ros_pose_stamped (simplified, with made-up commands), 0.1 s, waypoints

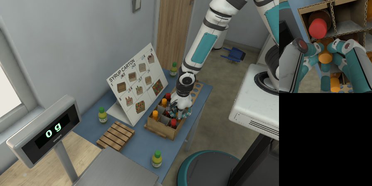R 374 145 109, 0 0 -100, 40 -92 0, 21, tips 0 -18 146, 17 -5 146, 10 15 146, -11 15 146, -18 -5 146. Base. Camera 201 803 870, 38 -62 -69, -85 -53 1
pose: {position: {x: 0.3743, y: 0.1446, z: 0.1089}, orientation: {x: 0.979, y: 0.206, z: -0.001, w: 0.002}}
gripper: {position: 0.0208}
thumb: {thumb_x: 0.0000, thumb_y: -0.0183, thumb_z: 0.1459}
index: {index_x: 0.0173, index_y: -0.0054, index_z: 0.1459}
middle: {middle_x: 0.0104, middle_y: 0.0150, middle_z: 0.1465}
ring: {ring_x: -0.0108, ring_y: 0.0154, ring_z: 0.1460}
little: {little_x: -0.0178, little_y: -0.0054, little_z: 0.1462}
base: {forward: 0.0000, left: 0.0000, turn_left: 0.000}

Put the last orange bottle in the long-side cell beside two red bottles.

pose: {position: {x: 0.3744, y: 0.1445, z: 0.1098}, orientation: {x: 0.979, y: 0.201, z: 0.004, w: -0.003}}
gripper: {position: 0.0187}
thumb: {thumb_x: 0.0000, thumb_y: -0.0187, thumb_z: 0.1456}
index: {index_x: 0.0173, index_y: -0.0053, index_z: 0.1452}
middle: {middle_x: 0.0107, middle_y: 0.0144, middle_z: 0.1467}
ring: {ring_x: -0.0111, ring_y: 0.0147, ring_z: 0.1456}
little: {little_x: -0.0171, little_y: -0.0063, little_z: 0.1458}
base: {forward: 0.0006, left: 0.0000, turn_left: 0.000}
